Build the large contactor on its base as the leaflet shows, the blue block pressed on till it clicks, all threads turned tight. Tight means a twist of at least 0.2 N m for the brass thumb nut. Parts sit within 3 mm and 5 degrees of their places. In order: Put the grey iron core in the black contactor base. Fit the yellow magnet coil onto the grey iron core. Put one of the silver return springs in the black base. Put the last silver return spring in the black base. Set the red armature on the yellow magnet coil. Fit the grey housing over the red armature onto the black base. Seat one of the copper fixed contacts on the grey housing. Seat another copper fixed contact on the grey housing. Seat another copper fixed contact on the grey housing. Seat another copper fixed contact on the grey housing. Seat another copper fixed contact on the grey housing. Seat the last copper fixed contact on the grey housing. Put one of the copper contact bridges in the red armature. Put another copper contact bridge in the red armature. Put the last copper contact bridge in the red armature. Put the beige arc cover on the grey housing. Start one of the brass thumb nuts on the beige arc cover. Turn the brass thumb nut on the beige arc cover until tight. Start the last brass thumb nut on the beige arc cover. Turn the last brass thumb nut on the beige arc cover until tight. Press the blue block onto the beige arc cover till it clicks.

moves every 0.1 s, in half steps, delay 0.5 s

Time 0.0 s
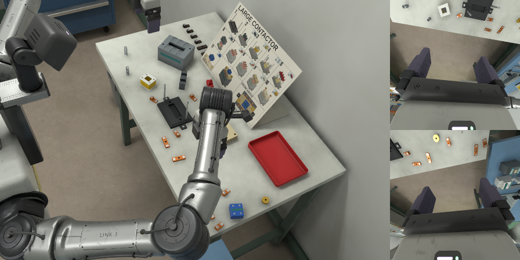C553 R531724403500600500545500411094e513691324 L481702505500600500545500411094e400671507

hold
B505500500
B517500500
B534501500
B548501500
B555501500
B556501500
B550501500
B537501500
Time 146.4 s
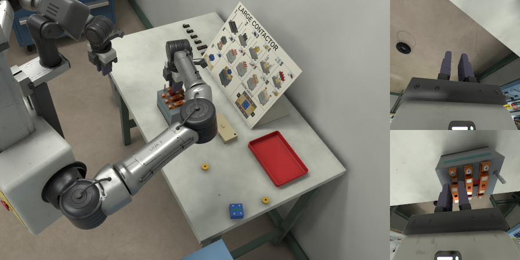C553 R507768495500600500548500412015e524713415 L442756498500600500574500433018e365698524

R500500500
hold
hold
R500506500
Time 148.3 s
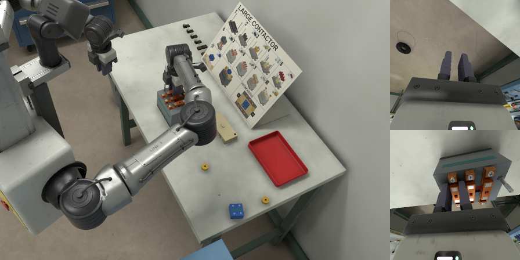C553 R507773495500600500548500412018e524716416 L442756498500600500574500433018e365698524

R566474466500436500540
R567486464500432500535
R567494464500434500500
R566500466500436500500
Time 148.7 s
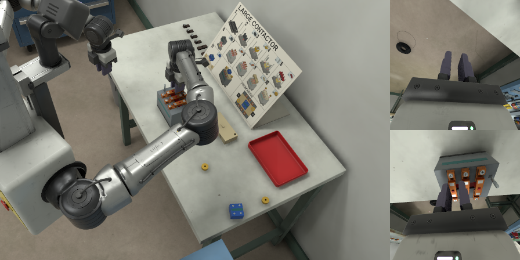C553 R511765493500600500560500420025e526712412 L442756498500600500574500433018e365698524

R565502469500438500500
R561516469500440500500e519506470
R559536470500442500500
R561558469500440500500
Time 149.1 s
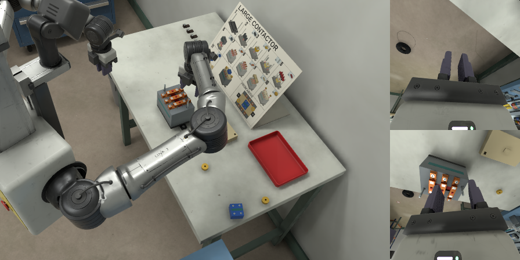C553 R525761485500600500589500455061e532711404 L442756498500600500574500433018e365699524

R564572467500436500500
R564576467499436498500
R559572470500440500500
R546562475500456500500
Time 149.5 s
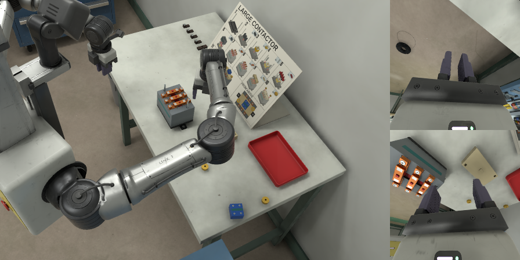C553 R538764479499600500600501496069e536714397 L442756498500600500574500433018e365699524

R528550485502472499500
R515534494501486497500
R505522498500494500500e499504498
hold
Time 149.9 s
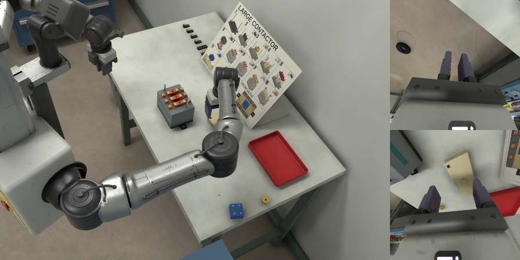C553 R551779472499600499592501540069e540723392 L442756498500600500574500433018e365699524

R500502500
hold
hold
R498514501
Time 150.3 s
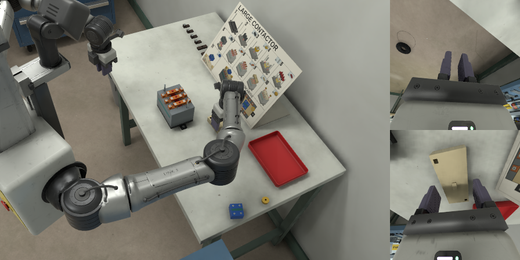C553 R555787470500600500585500552069e540727391 L442756498500600500574500433018e365699524

R498526501501502497500
R497530499
R499520498500500500500
R502510499
hold
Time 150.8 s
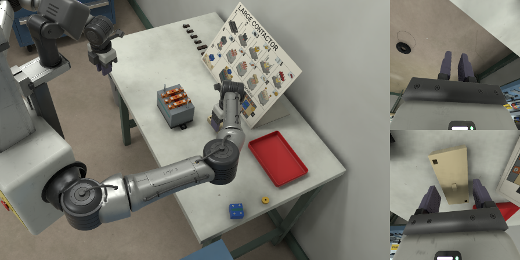C553 R555788470500600500586500552069e540727391 L442756498500600500574500433018e365699524

hold
R498500501500500500478
hold
R500500500
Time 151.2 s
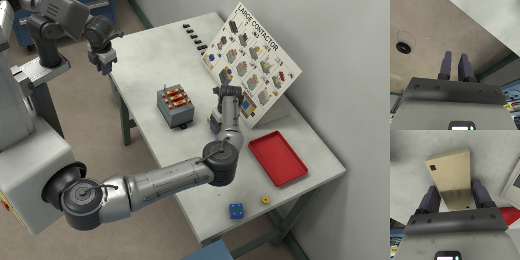C553 R554793470500600500586500551069e540730391 L442756498500600500574500433018e365699524

hold
hold
hold
hold
hold
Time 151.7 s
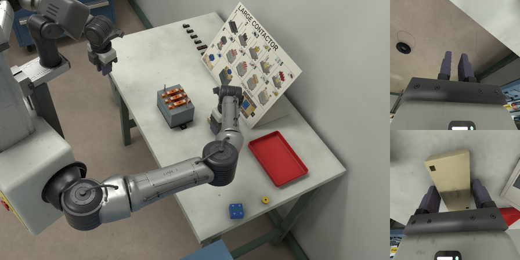C553 R554793470500600500586500551069e540730391 L442756498500600500574500433018e365699524

R498482501
R492462501
R479432507
R463414514500502500500e499452503 Le500500500
R446398522e494440511
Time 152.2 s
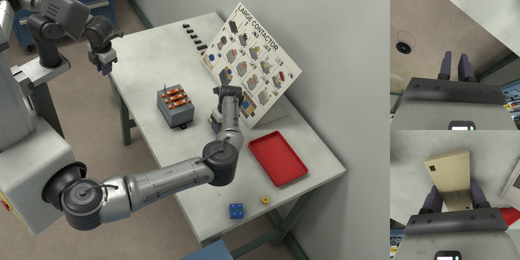C553 R554793470500600500586500551057e540730391 L442756498500600500574500433018e365699524

R434396525
R428400525500502500500
R424414527
R417442530498502501500
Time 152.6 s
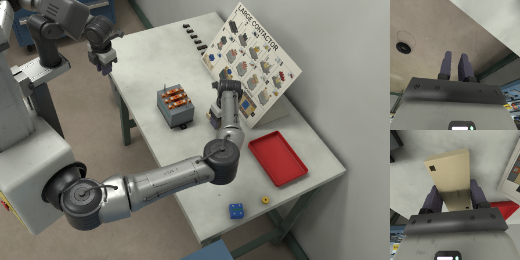C553 R550781471500600500586500551057e540724391 L442756498500600500574500433018e365699524

R408470534498502501500e475476537
R398488536e472486545
R400494536501504502500e470490546
R417504530e474500540
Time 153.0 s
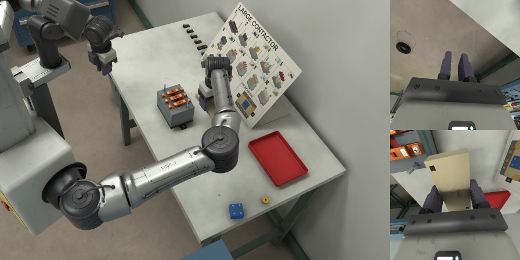C553 R536761477501600501587499550057e538713395 L442756498500600500574500433018e365699524

R442510521e480500529
R468516512500500500500e489506516
R486514504
R498508501
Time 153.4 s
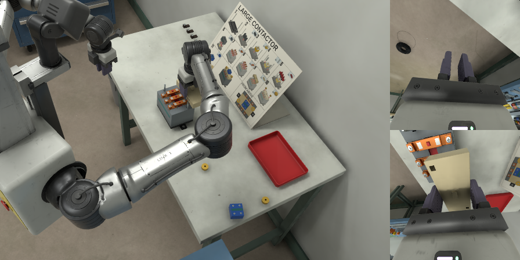C553 R516757484500600500588500548057e532710404 L442756498500600500574500433018e365699524

hold
hold
hold
R500506500
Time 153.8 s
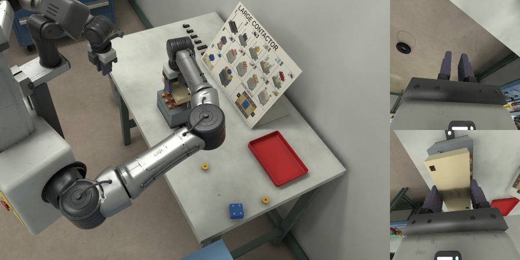C553 R508759487500600500588500547057e529710408 L442756498500600500574500433018e366698524

R500512500
R500514500
R500510500
hold
R502502499
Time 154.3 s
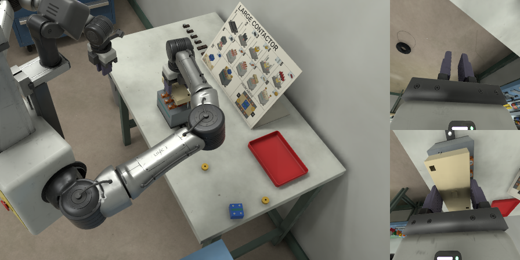C553 R508760487500600500588500547057e529711408 L442756498500600500574500433018e365698524

hold
hold
R500514500
R500528500
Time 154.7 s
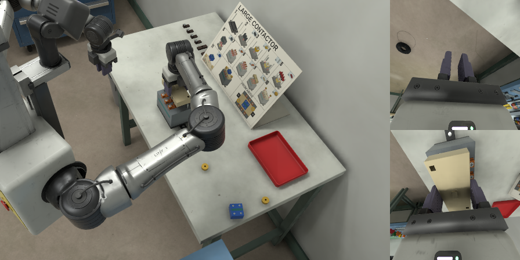C553 R508763487500600500588500547057e529712408 L442756498500600500574500433018e365698524

R500536500
R500534500
R500526500
R500516500500500500510
R501506502500500500505
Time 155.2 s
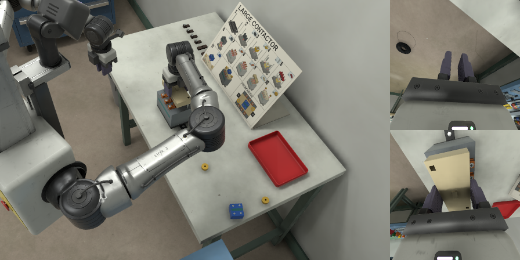C553 R508765487500600500588500547057e530714408 L442756498500600500574500433018e365698524

hold
R500500500
hold
hold
